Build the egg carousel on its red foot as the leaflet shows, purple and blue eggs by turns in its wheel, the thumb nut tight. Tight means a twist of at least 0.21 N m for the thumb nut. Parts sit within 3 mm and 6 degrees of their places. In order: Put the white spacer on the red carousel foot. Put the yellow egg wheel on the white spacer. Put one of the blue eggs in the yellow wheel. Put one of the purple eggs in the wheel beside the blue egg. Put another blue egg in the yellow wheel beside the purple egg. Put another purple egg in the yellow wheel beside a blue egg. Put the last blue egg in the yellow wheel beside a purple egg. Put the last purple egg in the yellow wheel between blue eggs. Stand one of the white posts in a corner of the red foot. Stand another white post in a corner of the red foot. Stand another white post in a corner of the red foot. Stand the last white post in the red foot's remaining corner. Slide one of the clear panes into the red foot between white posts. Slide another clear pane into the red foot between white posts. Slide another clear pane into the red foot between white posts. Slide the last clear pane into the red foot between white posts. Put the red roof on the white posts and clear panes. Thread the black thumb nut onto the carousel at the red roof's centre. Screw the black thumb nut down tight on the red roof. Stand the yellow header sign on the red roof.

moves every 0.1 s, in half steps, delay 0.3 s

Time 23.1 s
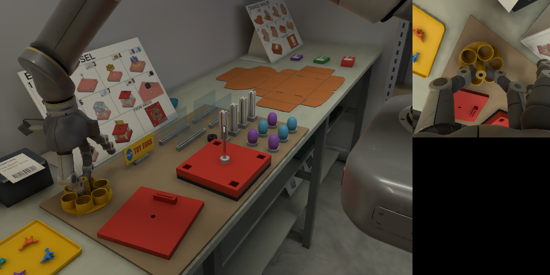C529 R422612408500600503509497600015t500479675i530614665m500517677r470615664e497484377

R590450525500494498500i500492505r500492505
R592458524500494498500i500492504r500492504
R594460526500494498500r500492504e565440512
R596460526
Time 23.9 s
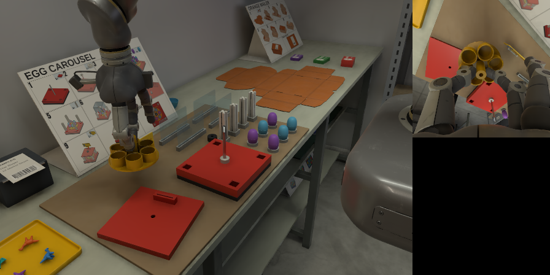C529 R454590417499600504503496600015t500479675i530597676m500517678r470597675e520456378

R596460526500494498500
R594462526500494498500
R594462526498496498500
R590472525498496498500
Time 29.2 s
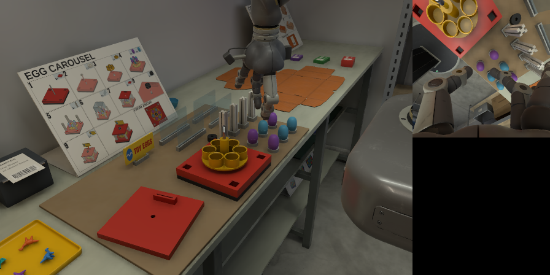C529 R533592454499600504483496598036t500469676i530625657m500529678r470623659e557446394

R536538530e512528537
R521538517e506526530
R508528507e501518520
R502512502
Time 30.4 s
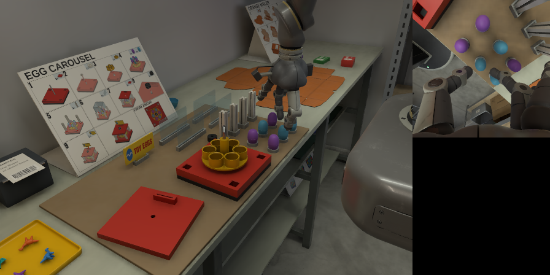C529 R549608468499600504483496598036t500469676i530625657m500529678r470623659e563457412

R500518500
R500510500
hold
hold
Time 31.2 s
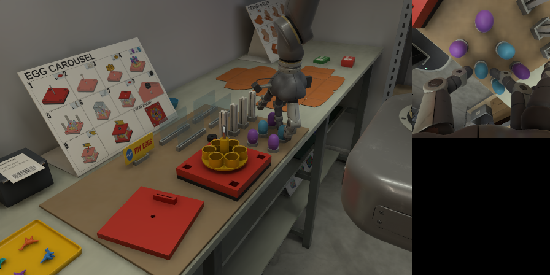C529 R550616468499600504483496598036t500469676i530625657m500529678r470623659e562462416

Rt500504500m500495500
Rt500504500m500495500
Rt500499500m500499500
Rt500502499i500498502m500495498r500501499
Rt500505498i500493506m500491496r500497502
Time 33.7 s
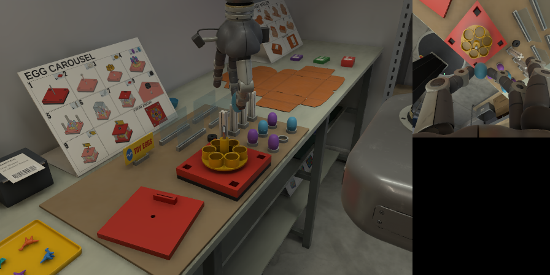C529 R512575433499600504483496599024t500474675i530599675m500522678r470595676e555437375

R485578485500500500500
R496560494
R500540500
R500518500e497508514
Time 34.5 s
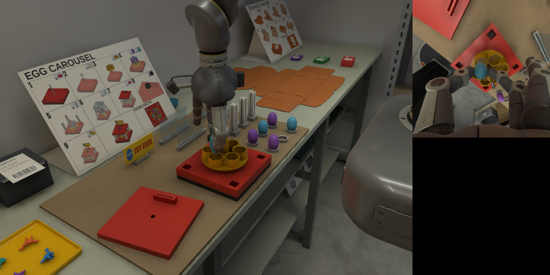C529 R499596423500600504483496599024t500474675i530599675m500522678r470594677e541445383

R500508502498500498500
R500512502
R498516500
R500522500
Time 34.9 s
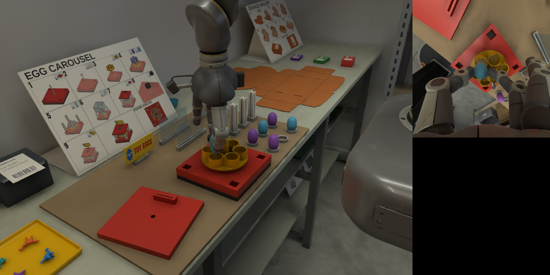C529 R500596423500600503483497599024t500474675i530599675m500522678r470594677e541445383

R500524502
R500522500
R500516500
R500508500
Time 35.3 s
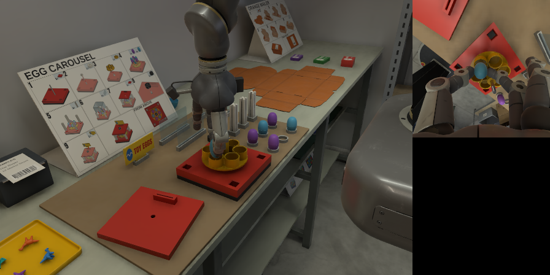C529 R499600423501600503483497599024t500474675i530599675m500522678r470594677e538448385

hold
hold
Rt500504499i500499500m500494498
Rt500501500m500498500
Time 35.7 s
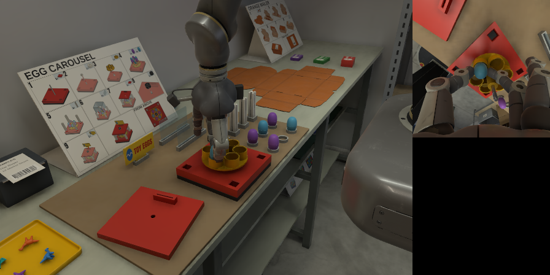C529 R499604423501600503483497599024t500474675i530599675m500522678r470594677e536450387

Rt500499500i500501500m500501500
Rt500498500i500501500m500502500
Rt500496500m500503500
Rt500496500m500504500
Ri500506497m500505500r500507497
Rt500499500i500514492r500517491
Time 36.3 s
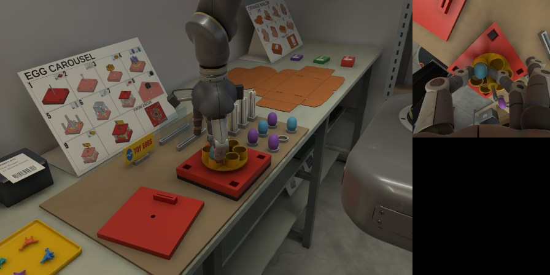C529 R499604423501600503483497599027t500473676i530600675m500523678r470594677e536450387

R500496500i500518488r500517490
R500472500i500514490r500516490
R500442500500502500500i500511491r500514490
R504412504500510500500r500511491
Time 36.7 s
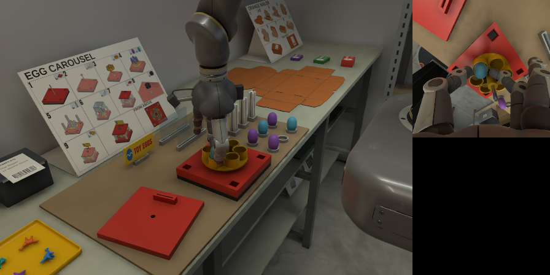C529 R499604423501600503483497599036t500469676i530606672m500528678r470602673e536450387

R511400513498524500500t500499500i500505496
R531428546498544500500i500505496r500504496
R551470579498564500500r500503497
R558508591498572498500
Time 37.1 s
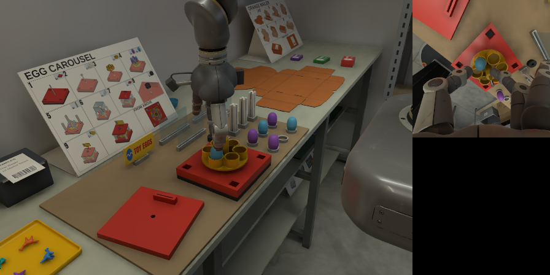C529 R500592424500600503487497599036t500469676i530620661m500529678r470621661e543444381

R557528587500572498500i500502498
R555534581502572500500r500503497
R555534581502572500500r500503497
R557540583502572500500r500506494
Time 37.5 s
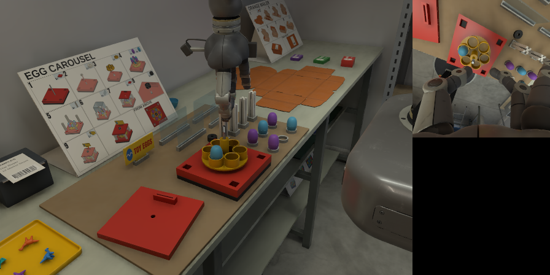C529 R509583438501600502529498596037t500469676i530623659m500529678r470619662e547442381

R553548579502566500500e486542559
R535558556504550500500e485544553
R520564529504534500500
R507556510502516500500
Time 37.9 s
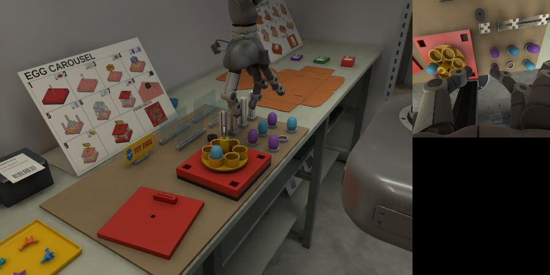C529 R521591456502600501576498565037t500468676i530623659m500529678r470618663e543449393

R500540502
R500520498
R500506498
hold
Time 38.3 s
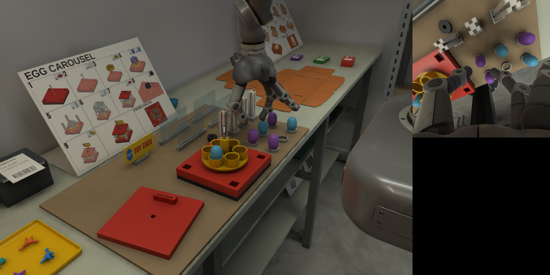C529 R527604464503600501591497541037t500468676i530623659m500529678r470619662e540459403

hold
R500516500
R500530498
R498532500
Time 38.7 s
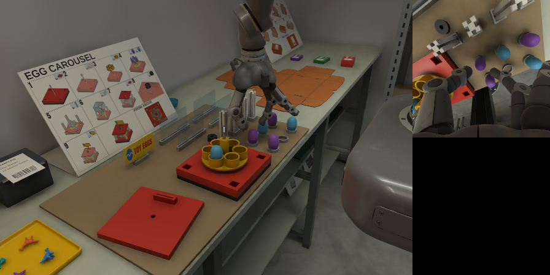C529 R527607464503600501591497542037t500468676i530623659m500529678r470619662e539460404

R500526500
R500520500
R500516500
R500510500
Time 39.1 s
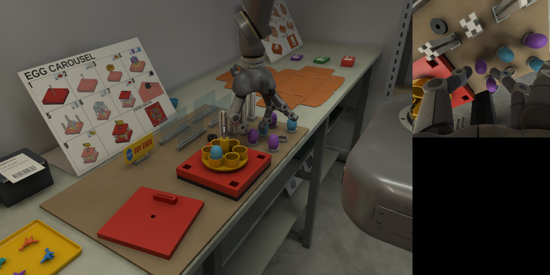C529 R527612464503600501591497542037t500468676i530623659m500529678r470619662e538463407

hold
hold
hold
hold
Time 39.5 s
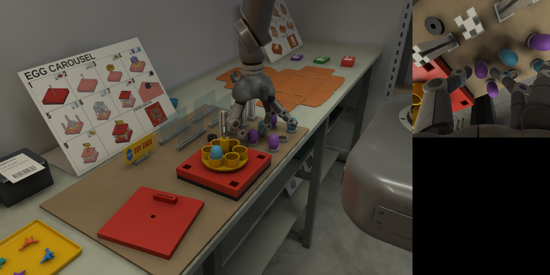C529 R527616464503600501591497542037t500468676i530623659m500529678r470619662e537465408

Rt500505500i500502498m500495500
hold
Rm500495500
Rt500504500m500495500
Rt500504500m500495500
Rt500501500m500497499
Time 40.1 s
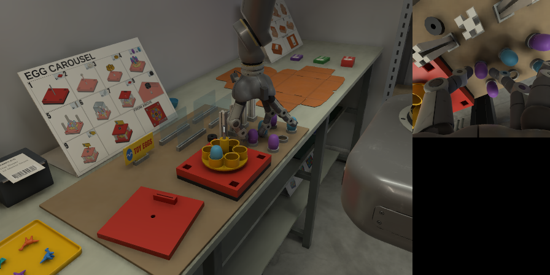C529 R527616464503600501591497542031t500471676i530622659m500526678r470619662e537465408

Rt500503499i500500499m500493497r500504497
Rt500505498i500495504m500490496r500499501
R500496500i500492506m500492497r500494505
R500488500t500506498i500493505m500491497r500491507
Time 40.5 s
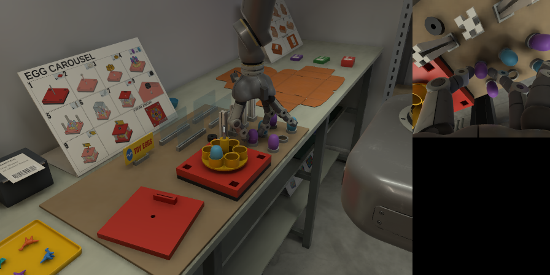C529 R527616464503600501591497542027t500474676i530622659m500523679r470619662e537465408

R498472496i500496503r500492506
R491454489500498500500r500494504
R476440473500494500500i500501499r500496503
R457432457500490498500r500496503
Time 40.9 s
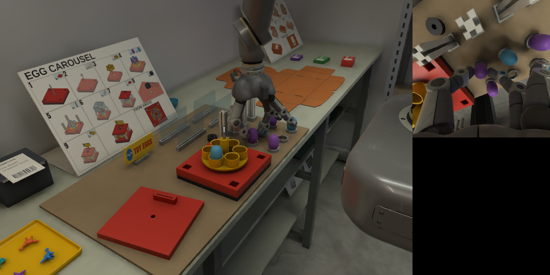C529 R527614464503600501591497542025t500474676i530610669m500522678r470615665e537464408

R447430445500488498500
R442432441498488498500r500499501
R442434439498486500500
R440436440498486500500
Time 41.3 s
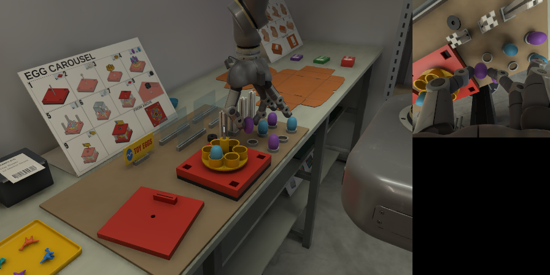C529 R521602459503600502589497546025t500474676i530606672m500522678r470609670e538456398

R438448436498486498500
R434470432498488498500e500482460
R440506440498488500500
R459548458498490500500
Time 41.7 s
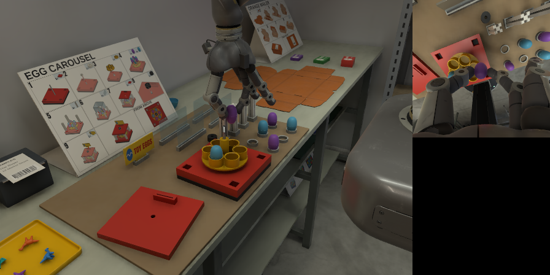C529 R509587445503600502584497554025t500474676i530603673m500522678r470606671e538447383

R479566477498492500500
R489556491500494500500
R498534496
hold
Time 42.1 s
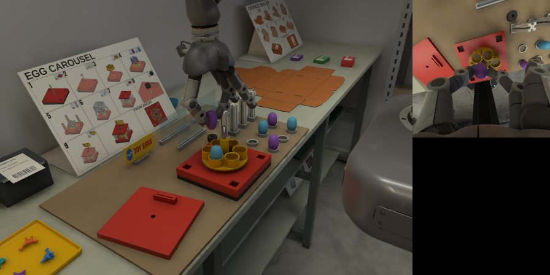C529 R497588433503600502579496562025t500474676i530603673m500522678r470606672e535446378

hold
hold
hold
R500502502498500502500
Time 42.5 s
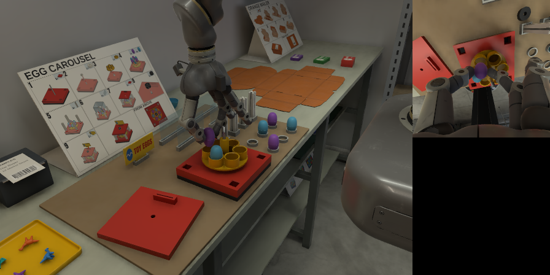C529 R495596431504600502577496564025t500474676i530603673m500522678r470606672e530450381

R502506502496500504500
R502512504496500502500
R502516502
R498522500
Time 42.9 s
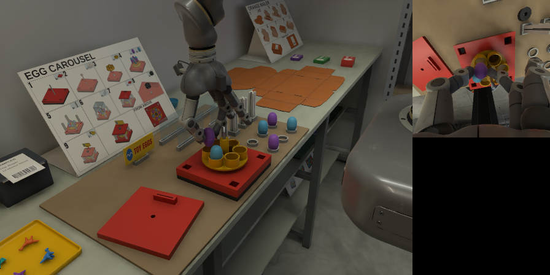C529 R495596431502600501577498564025t500474676i530603673m500522678r470606672e531450382

R500524498
R502522500
R500516500
R500510500
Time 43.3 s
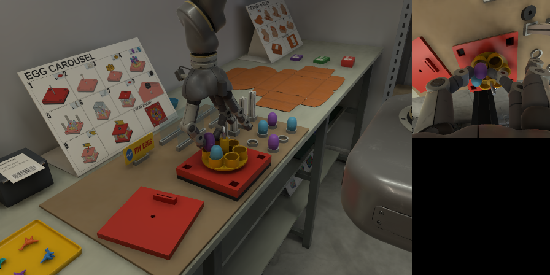C529 R495601432502600499577499564025t500474676i530603673m500522678r470606672e530452384

hold
hold
hold
hold
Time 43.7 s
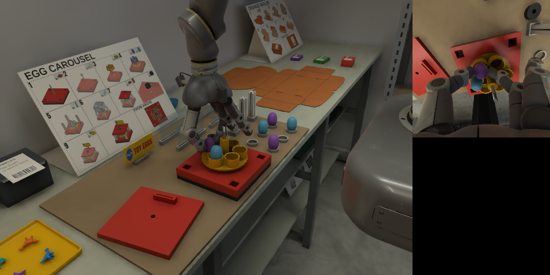C529 R495604432502600499577499564025t500474676i530603673m500522678r470606672e528454386

Rt500503499i500502499m500496499r500501499
Rt500499500i500501500m500499500r500501500
Rt500498500m500501500r500501500
Rt500497500m500503500
Rt500497500i500499501m500504500
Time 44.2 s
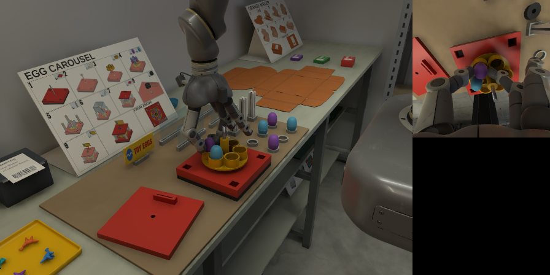C529 R496604432502600499577499564026t500474676i530603673m500522678r470605672e528454386

Rt500497500i500501499m500505500r500501500
Rt500499500i500502499r500503498
hold
R500484500500502500500i500502499
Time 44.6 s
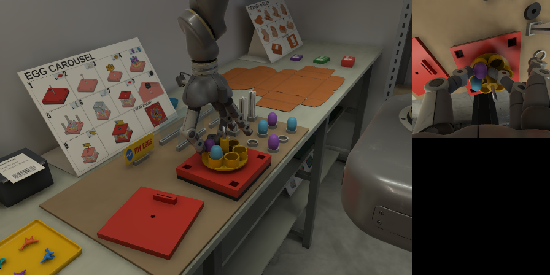C529 R496604432502600499577499564032t500470676i530604673m500525678r470606672e528454386

R502456502500504500500
R515438517500510500500i500508494r500507495
R537436540500516500500t500499500i500512491r500509493
R554458563500520498500i500509493r500512491
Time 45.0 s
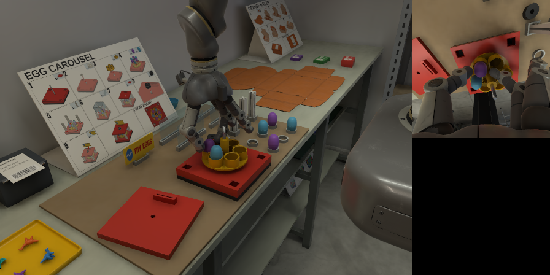C529 R496601432502600499578499563036t500469676i530606672m500528678r470609670e529453385

R565492574500524498500i500514489r500509492
R569520578500524498500i500512490r500509492
R569532578502524498500i500510492r500508493
R567536576502526500500r500507494
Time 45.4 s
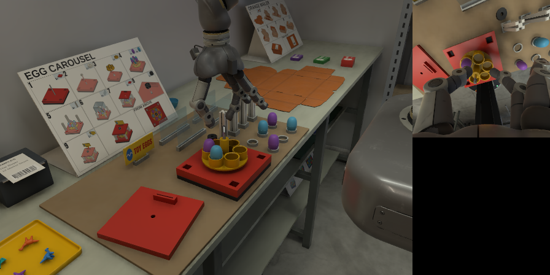C529 R505590442502600500585498552036t500469676i530612667m500528678r470616664e536448383

R565538572502526500500i500504496r500505496
R560534564502522500500r500503497
R549528555502516500500e515526543
R543524547504514500500e514524539
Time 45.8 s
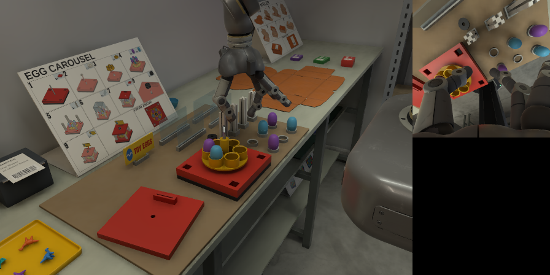C529 R519597459503600499594498535037t500469676i530623659m500528678r470623659e537454394

R541524546502514500500
R537522542502512500500
R532518534502508500500
R521510523502504500500
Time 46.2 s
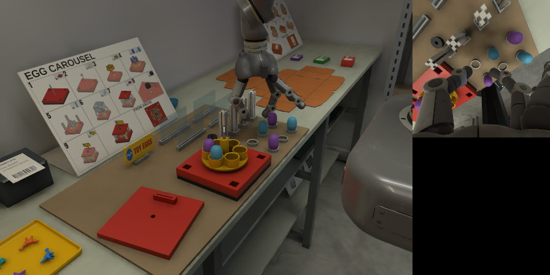C529 R530604471503600500597497522037t500469676i530624657m500528678r470625657e539460405

hold
hold
hold
hold
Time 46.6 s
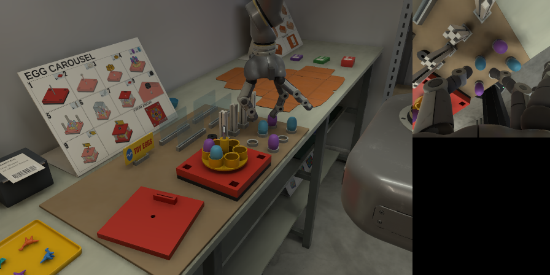C529 R536607477503600500599497517037t500469676i530625657m500528678r470625657e541465411

R500516500
R500532500
R500532500
R500524500
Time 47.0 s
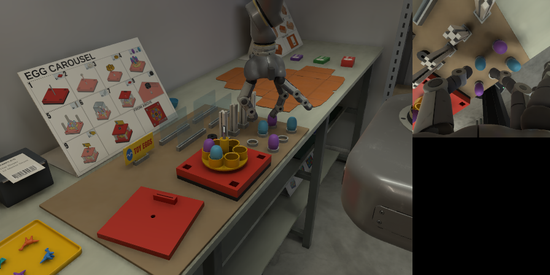C529 R536607477503600501598497517037t500469676i530625657m500528678r470625657e541465411

R500520500
R500518500
R500510500
hold
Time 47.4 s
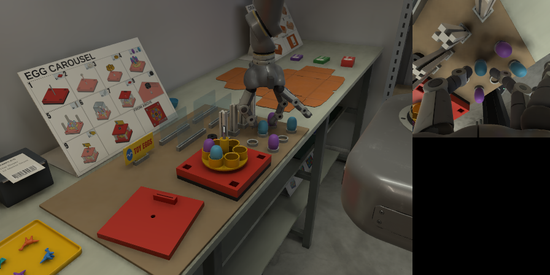C529 R536614477503600500598497517037t500469676i530625657m500528678r470625657e540469413

hold
R500500500
Rt500504500m500496500
Rt500505500m500495500
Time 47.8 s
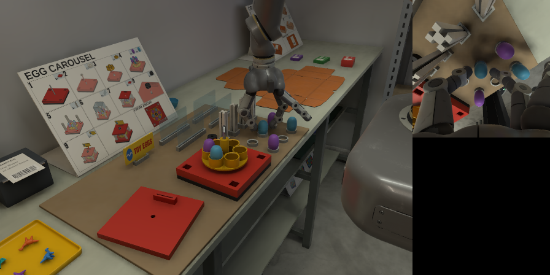C529 R536615477503600501598497517037t500469676i530625657m500528678r470625657e540470414

Rt500505500
Rt500505500m500495500
Rt500505500m500495500
Rt500501500m500499500
Rt500503499i500498502m500495498r500498502
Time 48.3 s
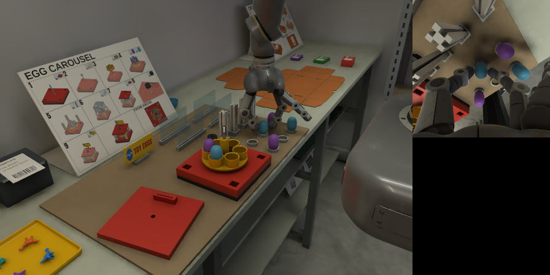C529 R536616477503600501598497517028t500473676i530625657m500524678r470625657e540470414

Rt500505498i500493506m500491497r500493506
Ri500493506m500491497r500493506
R500492500t500506498i500492506m500491497r500492506
R500482498500502500500i500492506r500492506
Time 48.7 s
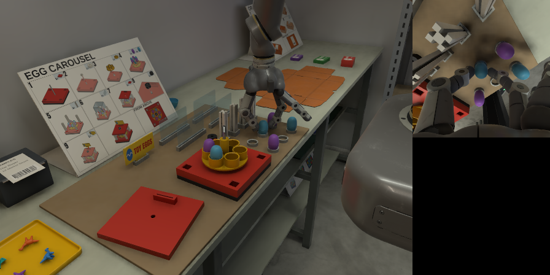C529 R536616477503600501598497517025t500474676i530624658m500523678r470624658e540470414

R494468492i500492506m500491497r500492506
R485458481500504500500i500492505r500492505
R466456462500508500500i500492505r500492505
R449460445500510498500i500492505r500492505
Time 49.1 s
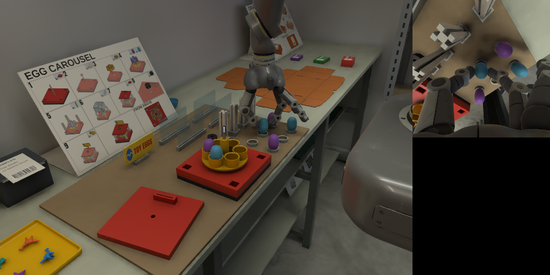C529 R536613477503600501599497516024t500475676i530614666m500522678r470614666e540469413

R438466436498512498500i500492505r500492505
R438470434498514500500i500492504r500492504
R440472434500514500500
R440472434500512500500e483474445
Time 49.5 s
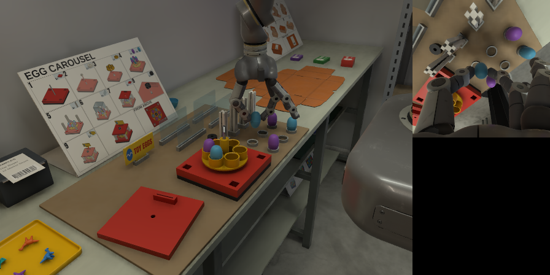C529 R527604468503600501599497510024t500475676i530604672m500522678r470604672e537461404

R438470434498512500500i500497501r500497501e487476449
R440472438498512500500e485480447
R444478441498510500500e483484453
R451488445498508498500e486490463
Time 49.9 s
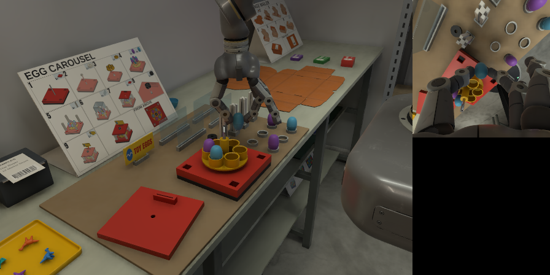C529 R514597453503600500600497500024t500475676i530597675m500522678r470597675e531455391

R468506464500506500500e487500481
R485520483500504500500
R494516494
hold
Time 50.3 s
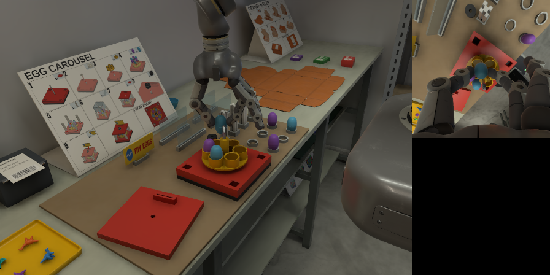C529 R502593440503600500600497492024t500475676i530595676m500522678r470595676e528451381

hold
R502500500
hold
R500510500
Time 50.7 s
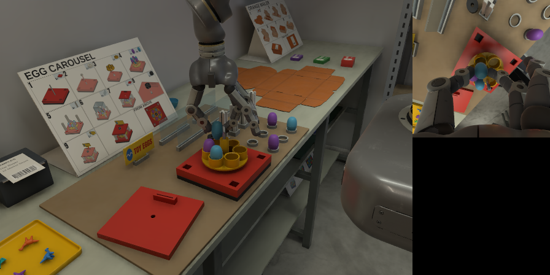C529 R501596439503600500600497491024t500475676i530595676m500522678r470595676e526453380

R500518500498502500500
R500524502
R500526502
R500524500
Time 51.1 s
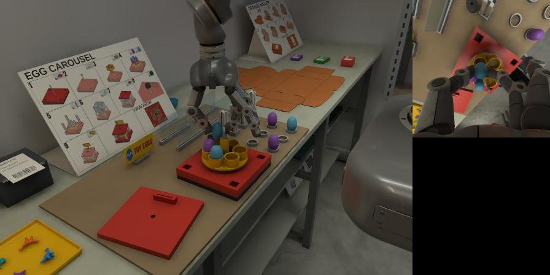C529 R501597439503600499600497491024t500475676i530595676m500522678r470595676e526453381

R500520498
R500510500
hold
R500500500
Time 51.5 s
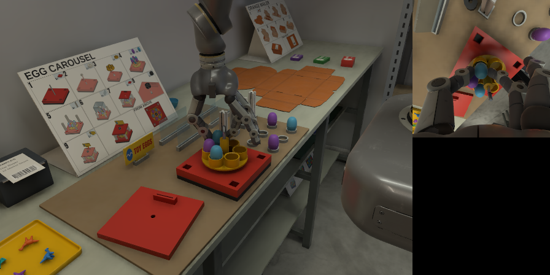C529 R501603439503600499599496490024t500475676i530595676m500522678r470595676e523456384

hold
Rt500504499m500493498
Rt500501500m500498500
Rt500499500m500501500
Rt500498500m500502500
Rt500497500m500503500
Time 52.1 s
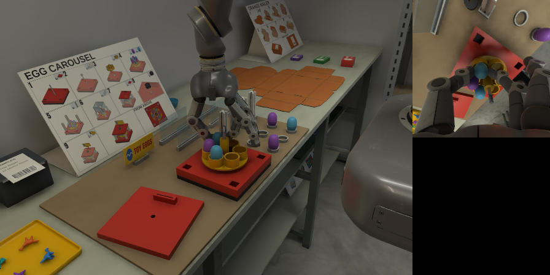C529 R501604439503600499599497490024t500475676i530595676m500522678r470595676e523457384

Rt500496500m500504500
Rt500496500i500514493m500504500r500514493
Ri500520489r500520489
Ri500520488r500519488
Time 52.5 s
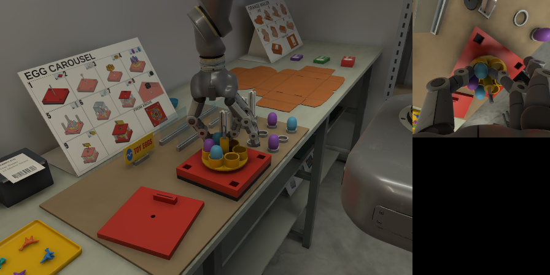C529 R501604439503600499599497490029t500473676i530595676m500525678r470595676e523457384

Ri500515489r500515489
R500496500i500510492r500511491
R502472502500498500500i500507494
R508448507500496500500r500504497
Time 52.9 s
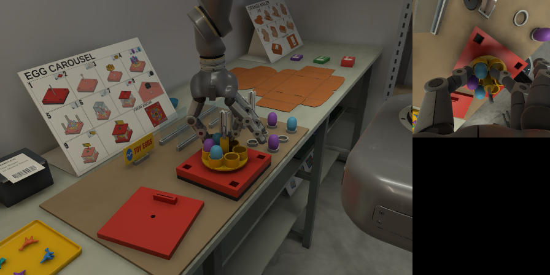C529 R501604439503600499599497490036t500469676i530613666m500528678r470613666e523457384

R528444530500494500500
R547458555500492498500r500501499
R561486574500490500500i500501499
R565510578500488500500
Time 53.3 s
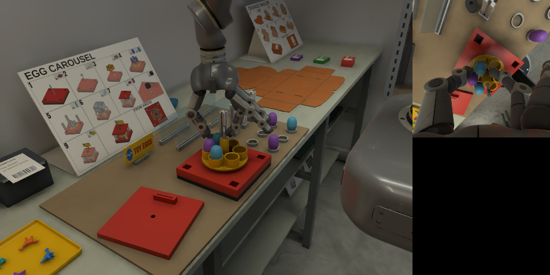C529 R502598440503600499600497491036t500469676i530623658m500529678r470624658e526454382

R569524576500488500500r500503497
R567528574500490500500
R563526574502490500500
R561524572502490500500e530528558
